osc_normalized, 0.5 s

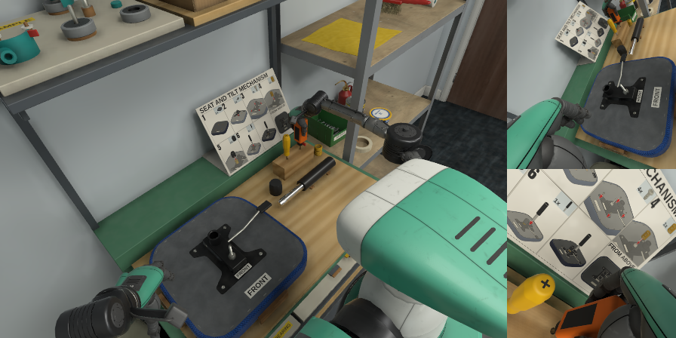R 686 -476 191, -1 -16 -99, 99 -11 1, 36, tips 16 18 124, 19 68 125, 3 69 125, -14 69 121, -28 86 110. L 342 339 418, 1 0 -100, -70 71 -1, 96, tips 15 12 123, 21 -106 124, 4 -106 125, -13 -107 122, -28 -104 102. Base. Camera -7 368 1027, 55 -46 -69, -69 -72 -8

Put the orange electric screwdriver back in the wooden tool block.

[0.003, 0.001, 0.008, 0.000, 0.000, 0.000, 0.57, -0.014, -0.003, 0.001, 0.004, -0.005, -0.006, 0.000, 0.000, 0.000, 0.003, -0.014, -0.003, 0.000, 0.000, 0.000, 0.000, 0.000, 0.000, 0.000, 0.000, 0.000, -1.00, 0.000, 0.000, 0.000, 0.000, 0.000, 0.000, 0.000, 0.000, 0.000, 0.000, 0.000, 0.000, 0.000, 0.000, 0.000, 0.000, 0.000, 0.000]
